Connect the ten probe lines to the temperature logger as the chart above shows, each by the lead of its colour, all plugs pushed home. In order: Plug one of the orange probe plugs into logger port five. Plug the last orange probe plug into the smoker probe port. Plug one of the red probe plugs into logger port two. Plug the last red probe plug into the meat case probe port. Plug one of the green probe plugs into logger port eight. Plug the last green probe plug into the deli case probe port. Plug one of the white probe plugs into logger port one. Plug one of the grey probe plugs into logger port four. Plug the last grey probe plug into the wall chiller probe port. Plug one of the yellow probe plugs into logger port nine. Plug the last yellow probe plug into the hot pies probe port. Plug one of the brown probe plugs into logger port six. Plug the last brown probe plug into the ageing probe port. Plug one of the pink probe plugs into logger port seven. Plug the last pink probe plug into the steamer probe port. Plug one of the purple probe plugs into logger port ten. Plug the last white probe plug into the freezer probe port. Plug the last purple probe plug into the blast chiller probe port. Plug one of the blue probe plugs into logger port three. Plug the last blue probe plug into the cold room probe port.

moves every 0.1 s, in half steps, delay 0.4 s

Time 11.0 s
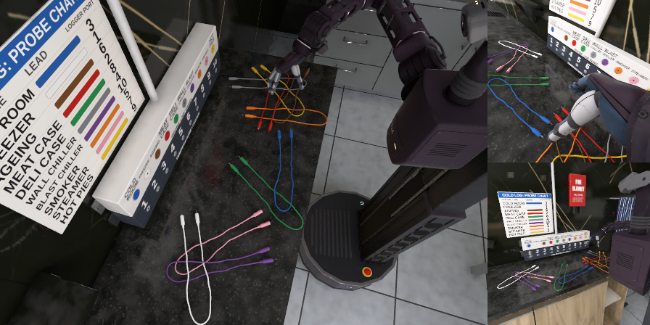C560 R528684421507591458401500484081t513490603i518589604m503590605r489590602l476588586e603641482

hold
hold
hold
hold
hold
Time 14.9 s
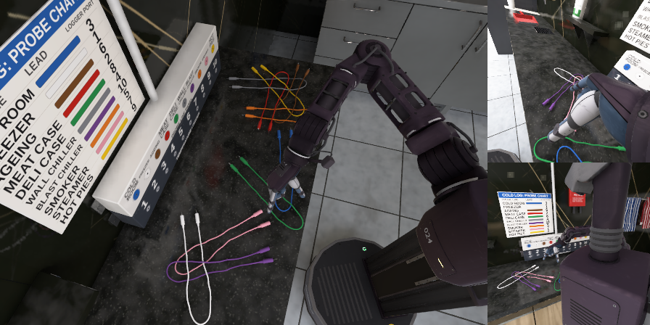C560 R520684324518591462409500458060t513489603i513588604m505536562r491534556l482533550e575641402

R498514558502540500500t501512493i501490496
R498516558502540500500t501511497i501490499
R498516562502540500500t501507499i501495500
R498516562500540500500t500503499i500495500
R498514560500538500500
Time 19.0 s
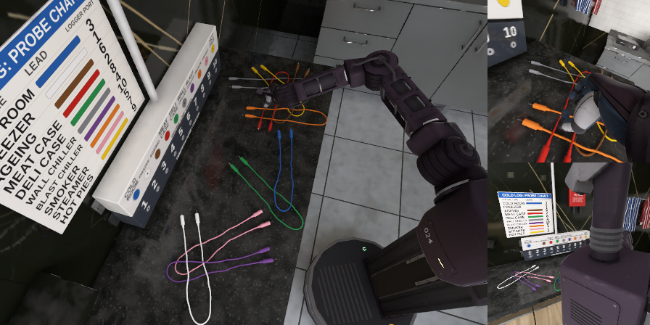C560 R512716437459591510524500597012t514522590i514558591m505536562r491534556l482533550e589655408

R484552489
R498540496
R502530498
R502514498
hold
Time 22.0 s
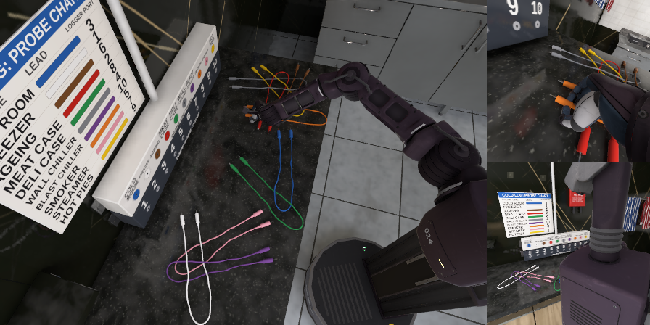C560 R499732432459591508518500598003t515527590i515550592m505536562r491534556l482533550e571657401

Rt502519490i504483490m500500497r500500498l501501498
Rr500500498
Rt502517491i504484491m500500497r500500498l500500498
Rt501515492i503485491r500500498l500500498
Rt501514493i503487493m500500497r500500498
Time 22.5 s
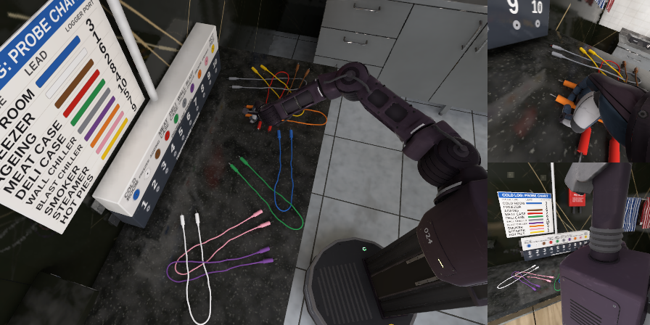C560 R499732432459591508518500598000t515529588i516548589m505536559r491534553l482533548e570657401

R502498498t501512494i502488494r500500498l500500498
R502478498m500500498r500501498
R500454500m500501498r500501498l500501498
R500428498t501508496i501492495
R502416498t501504498i499495497m500501499r500501499
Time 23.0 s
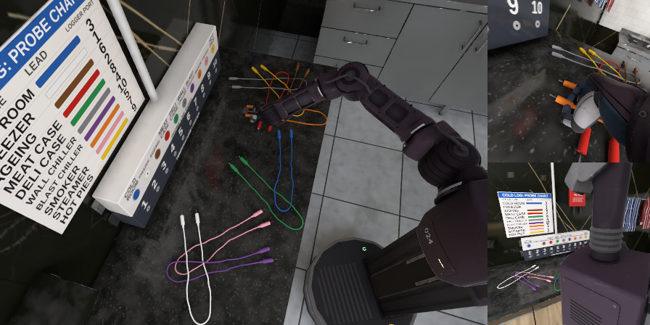C560 R499732432459591508518500598000t515529589i516548590m505536555r492534550l482534545e570657401

R502420496t501505498i499495497
R502436498t502507497i500493496l500501500
R500464498t502509496i502492496r500501499
Rt502510495i502491495
Rt502511494i502490494
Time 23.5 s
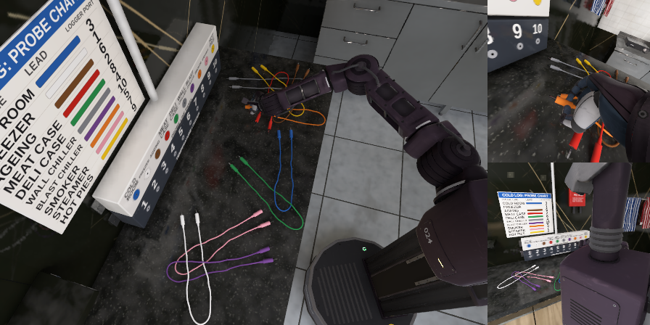C560 R499718432459591508518500598002t515528590i516548591m505537553r492535548l482535543e576654403

Rt501512494i501488493
hold
Rt501514493i502487493 B504501500
Rt502514493 B516505500
B531510500
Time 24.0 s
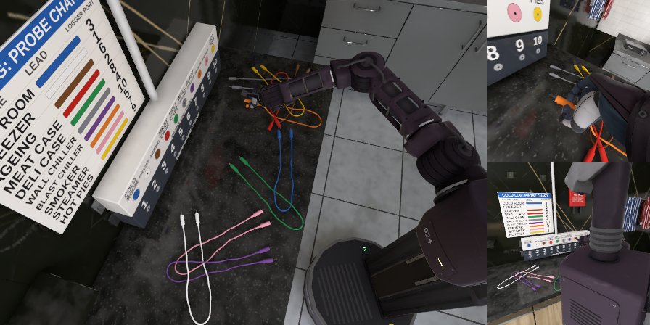C560 R499711432459591507518500598001t515529589i516547591m505537553r492536547l482535543e578652405

B544515501
B550517501
Rt502510496i501491495 B549516501
Rt502506498i500494497 B539512500
B525508500
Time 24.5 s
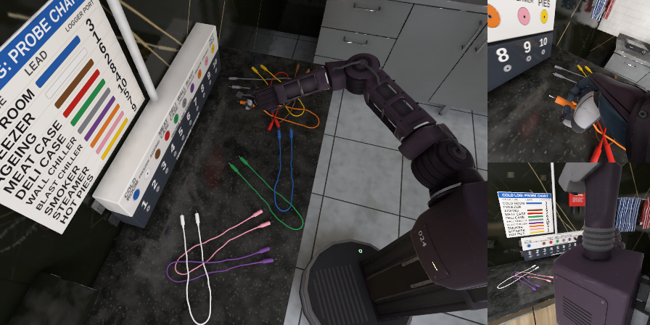C560 R492711429458591507518500598001t515529590i516547591m505537553r492536547l482535543e573652402

Rt502507497
hold
hold
hold
hold
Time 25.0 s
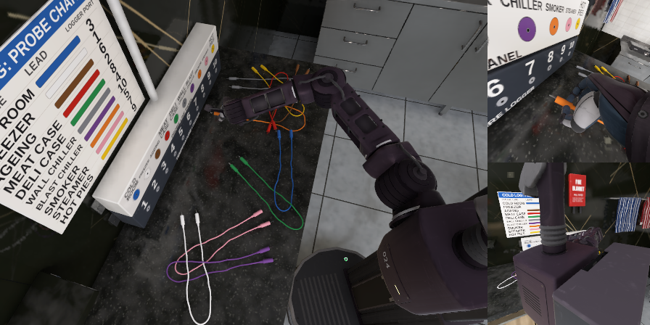C560 R472712418459591508518500598002t515528591i515547592m505537553r492536547l482535543e552652392

hold
hold
hold
R507492474496500500500
R508488448492502502500
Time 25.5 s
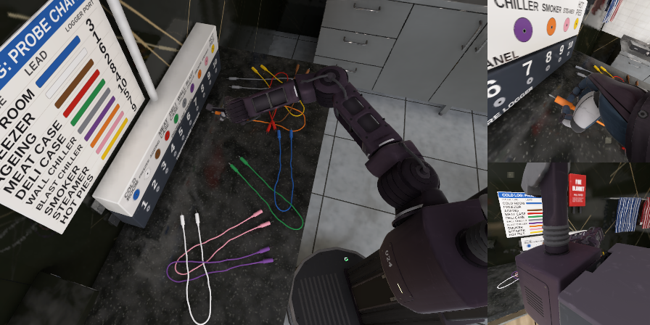C560 R473711419459591507517500598002t516528591i515547592m505537553r492536547l482535543e552652392

R509486434482506503500
R505488432472508503500t501509496i501493496
R499492432466508503500t501510495i502492495
R493496432466508505500t502511494i502490494
R483502435466508507500t502513493i502489493
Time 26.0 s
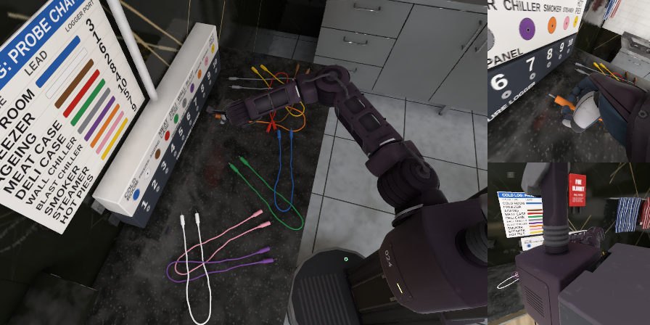C560 R474710413458591504518504598002t516528590i515547592m505537553r492536547l482535543e553652392

R470508443466508507500t502514493i501488493
R452518460472508505500t502510495i500491495
R437528475480504503500t502506497i499494497
R434532493490502502500t502508496i499493496
R442532504t502509495i500491495
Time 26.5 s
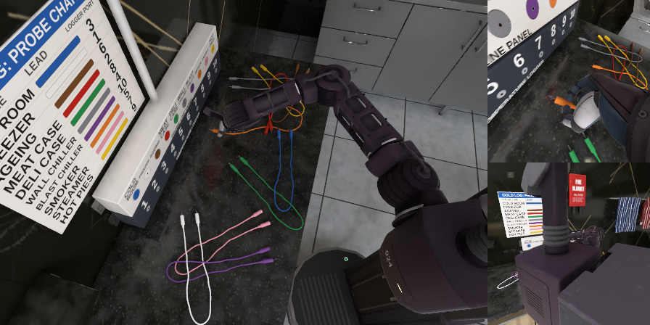C560 R472709396454587482525532591001t515529590i518547591m505537553r492536547l482535543e553651392

R454524510t502511494
R468516509t502512494i502489494e461506472
R482508505t503514493i503488493
Rt502512494i502489493
Rt502508497i501493496
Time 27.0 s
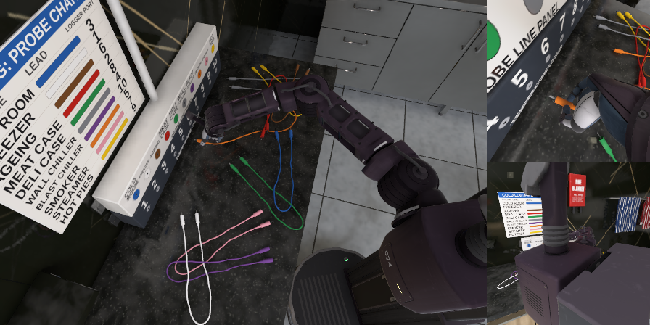C560 R457717392452583472527544586001t515529590i515547592m505537553r492536547l482535543e539652384

Rt501506497i501494497
hold
hold
hold
hold
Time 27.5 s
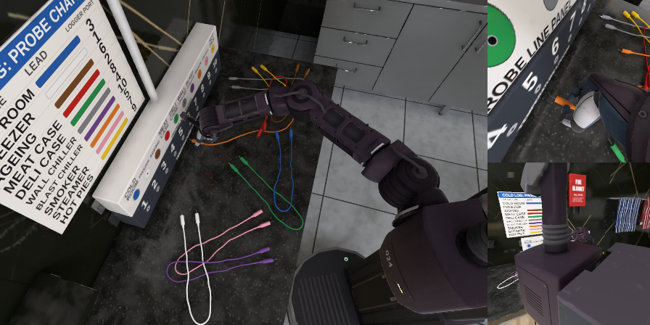C560 R453719393452583473527544586001t516529590i516548592m505537553r492536547l482535543e534653380

hold
hold
R502498500
hold
hold
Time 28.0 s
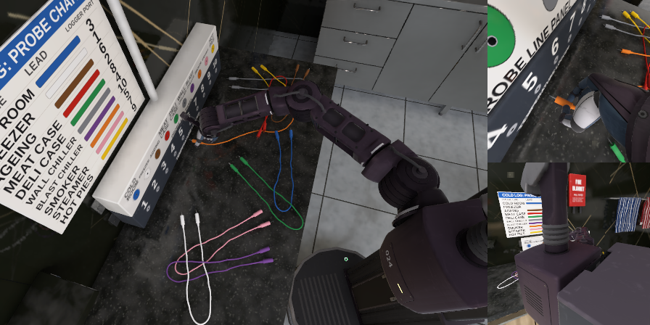C560 R453719393452583473527544586001t516529590i515548592m505537553r492536547l482535543e534653380

hold
hold
hold
R490498504500500502500
R478498507
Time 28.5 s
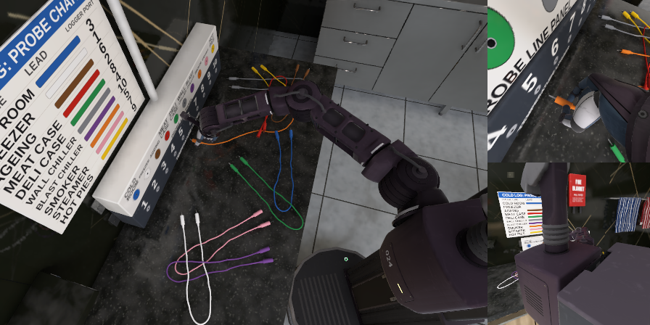C560 R453719394452583473527544586001t516529590i515548592m505537553r492536547l482535543e534653380

R478498507
R484498503
R490498502
R494498500
R494498500
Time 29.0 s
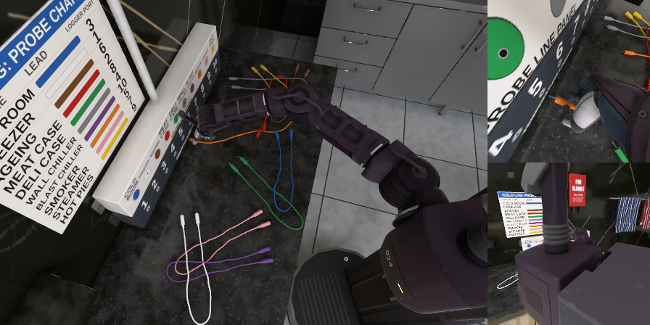C560 R450718395451583473526544586001t516529590i515548592m505537553r492536547l482535543e532654379

R494498500
hold
hold
Ri501493496
hold
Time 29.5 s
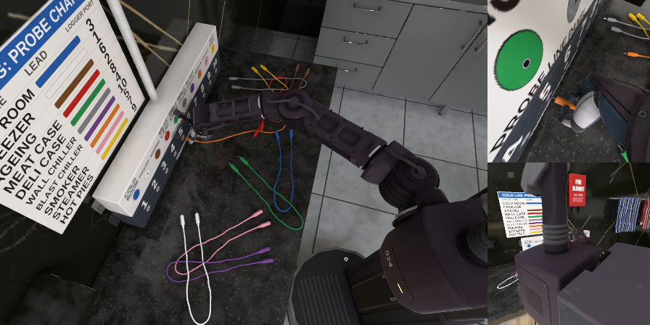C560 R447718396451583473526544586001t515529590i515548592m505537553r492536547l482535543e528655376

Ri501494497
hold
hold
Rt502509496i502491495
R500498498
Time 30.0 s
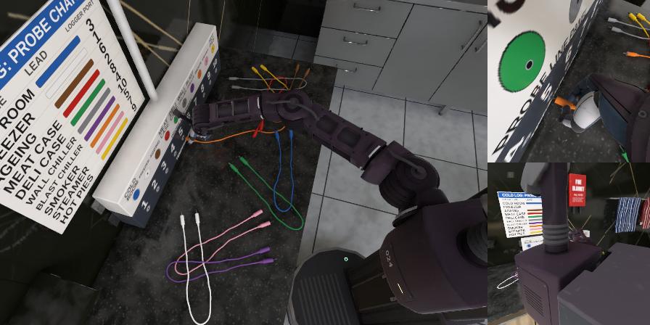C560 R447718396451583473526544586001t515528590i515548592m505537553r492536547l482535543e528655375

R496498500502506506500t502511495i502490494
R492498500505510514500t502513494i502488492
R492498500505512514500t503515492i502486490
R490496498504510512500t504517490i503484489
R488498500502508506500t505519489i504483488
R488498500500506502500t504521487i505481486
R486498501500506500500
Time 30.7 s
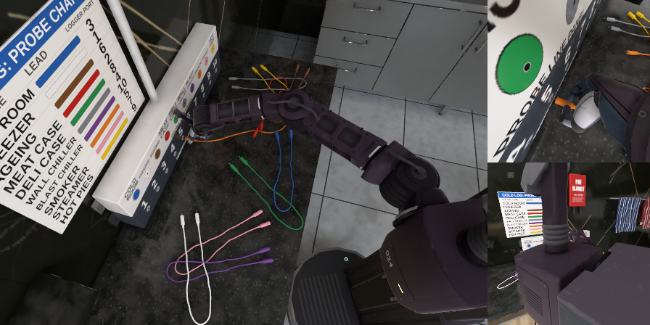C560 R447718396447581476528544586001t514529590i516547591m505537553r492536547l482535543e528655376

R484498501
R482498501500502500500t505520487i505480486
R480500501
hold
hold
